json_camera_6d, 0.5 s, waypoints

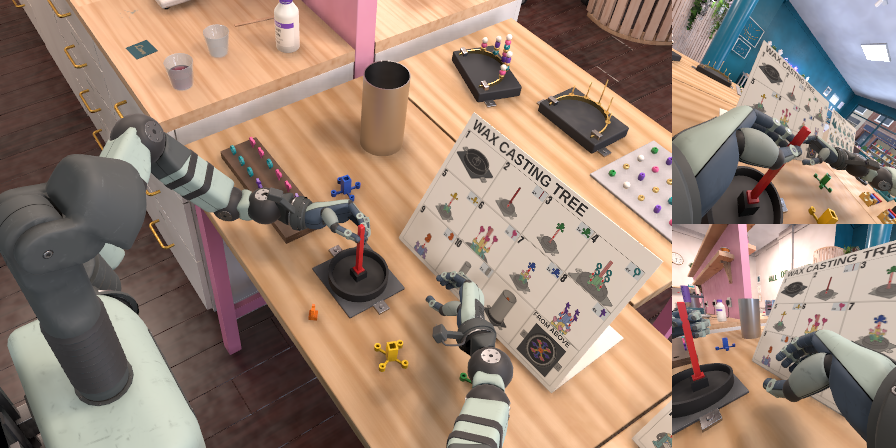R 182 118 1240, -59 -14 79, 53 -81 25, 28, tips 13 19 104, 18 60 105, 3 59 105, -10 60 102. L 44 20 1249, 58 63 -52, -81 50 -30, 3, tips 15 -30 104, 19 -46 105, 3 -45 105, -10 -44 101. Base. Camera 1093, 1 -65 -76
{"right": {"position": [0.182, 0.118, 1.240], "rotation": [-0.602, -0.574, -0.555, 0.535, -0.806, 0.254], "gripper": 0.028, "thumb": [0.013, 0.019, 0.104], "index": [0.018, 0.060, 0.105], "middle": [0.003, 0.059, 0.105], "ring": [-0.010, 0.060, 0.102]}, "left": {"position": [0.044, 0.020, 1.249], "rotation": [-0.073, -0.598, -0.798, -0.814, 0.498, -0.299], "gripper": 0.003, "thumb": [0.015, -0.030, 0.104], "index": [0.019, -0.046, 0.105], "middle": [0.003, -0.045, 0.105], "ring": [-0.010, -0.044, 0.101]}, "base": [0.000, 0.000, 0.000]}

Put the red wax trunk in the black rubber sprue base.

{"right": {"position": [0.182, 0.118, 1.241], "rotation": [-0.601, -0.576, -0.554, 0.535, -0.805, 0.256], "gripper": 0.028, "thumb": [0.013, 0.018, 0.104], "index": [0.018, 0.059, 0.105], "middle": [0.003, 0.059, 0.105], "ring": [-0.010, 0.060, 0.102]}, "left": {"position": [0.044, 0.030, 1.261], "rotation": [-0.058, -0.600, -0.798, -0.816, 0.488, -0.308], "gripper": 0.000, "thumb": [0.016, -0.055, 0.093], "index": [0.017, -0.032, 0.099], "middle": [0.003, -0.038, 0.102], "ring": [-0.010, -0.042, 0.101]}, "base": [0.000, 0.000, 0.000]}
